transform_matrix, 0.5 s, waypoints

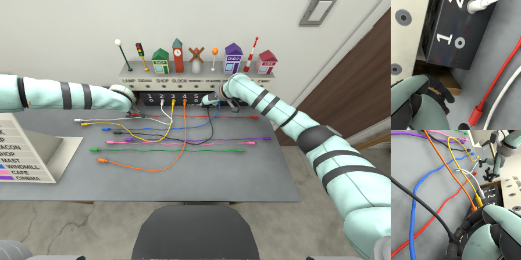R 613 -57 33, 36 0 -93, 0 100 0, 2, tips 15 28 90, 15 47 91, 6 38 53. L 588 310 34, 1 42 -91, -100 2 0, 23, tips 14 -15 90, 14 -64 91, 6 -37 62. Base. Head 0 46. Camera 169 1 502, 55 0 -83, 0 -100 0
right matrix: -0.933 0.003 0.359 0.613 0.004 1.000 0.002 -0.057 -0.359 0.003 -0.933 0.033; gripper: 0.002; thumb: 0.015 0.028 0.090; index: 0.015 0.047 0.091; middle: 0.006 0.038 0.053
left matrix: -0.023 -1.000 0.007 0.588 -0.907 0.024 0.421 0.310 -0.421 0.004 -0.907 0.034; gripper: 0.023; thumb: 0.014 -0.015 0.090; index: 0.014 -0.064 0.091; middle: 0.006 -0.037 0.062
base: 0.000 0.000 0.000
head: 0.003 0.798

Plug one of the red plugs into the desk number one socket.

right matrix: -0.933 0.007 0.361 0.616 0.007 1.000 0.000 -0.057 -0.361 0.002 -0.933 0.032; gripper: 0.000; thumb: 0.016 0.033 0.088; index: 0.017 0.041 0.087
left matrix: -0.027 -1.000 0.010 0.589 -0.904 0.028 0.427 0.310 -0.427 0.002 -0.904 0.034; thumb: 0.013 -0.015 0.090
base: 0.000 -0.001 0.000
head: 0.005 0.796
